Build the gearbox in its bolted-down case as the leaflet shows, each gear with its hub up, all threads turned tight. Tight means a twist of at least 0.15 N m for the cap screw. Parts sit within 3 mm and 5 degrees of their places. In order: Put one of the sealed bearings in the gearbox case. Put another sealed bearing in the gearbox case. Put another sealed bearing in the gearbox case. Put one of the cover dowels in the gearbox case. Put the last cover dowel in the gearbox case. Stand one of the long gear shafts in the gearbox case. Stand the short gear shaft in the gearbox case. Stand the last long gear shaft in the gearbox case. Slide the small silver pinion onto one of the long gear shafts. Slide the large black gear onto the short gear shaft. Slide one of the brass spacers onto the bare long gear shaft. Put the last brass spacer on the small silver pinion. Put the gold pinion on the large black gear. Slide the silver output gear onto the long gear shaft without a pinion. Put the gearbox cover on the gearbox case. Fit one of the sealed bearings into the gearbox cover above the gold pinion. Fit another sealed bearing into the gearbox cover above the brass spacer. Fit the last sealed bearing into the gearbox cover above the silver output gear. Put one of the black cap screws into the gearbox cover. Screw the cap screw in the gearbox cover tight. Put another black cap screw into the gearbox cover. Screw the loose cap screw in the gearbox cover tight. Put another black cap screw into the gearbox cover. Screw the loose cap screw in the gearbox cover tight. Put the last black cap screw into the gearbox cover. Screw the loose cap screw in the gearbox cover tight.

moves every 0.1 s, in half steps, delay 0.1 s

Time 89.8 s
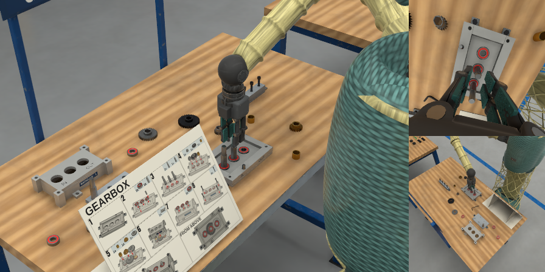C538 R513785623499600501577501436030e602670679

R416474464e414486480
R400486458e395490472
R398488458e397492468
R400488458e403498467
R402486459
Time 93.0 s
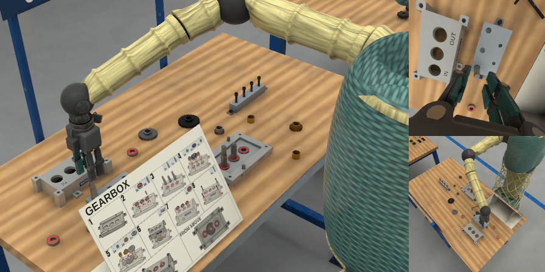C538 R414786582500600501577501436026e516685627

R500546498
R500542498
R500534500
R500522500
R502510500
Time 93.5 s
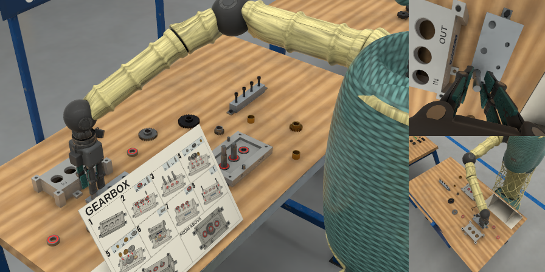C538 R413796582500600501577501436026e514691626

R502502500
hold
R500500500500500500480
hold
hold
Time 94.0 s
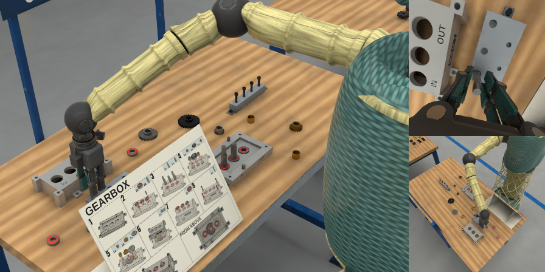C538 R414798582500600501577501436024e514692626

hold
hold
hold
R500482500
R504466500
R523464513
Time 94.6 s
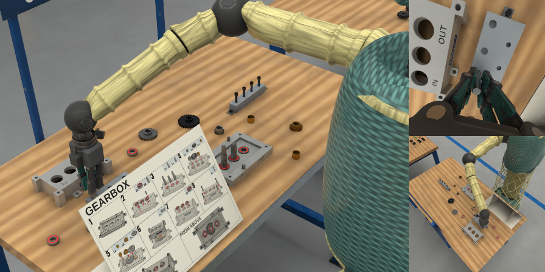C538 R414796582499600501577501436013e515691626

R543474527
R568484542
R585492552
R592494559
R594494557
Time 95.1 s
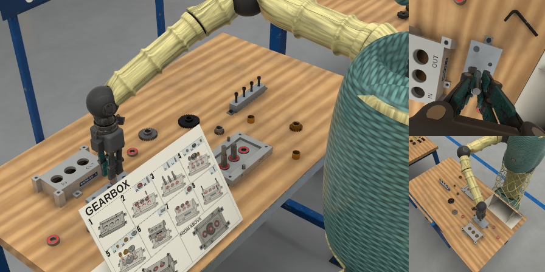C538 R432791593499600501577501436013e529681643

R594492559
R594494557
R594492559
R594494559
R594494559
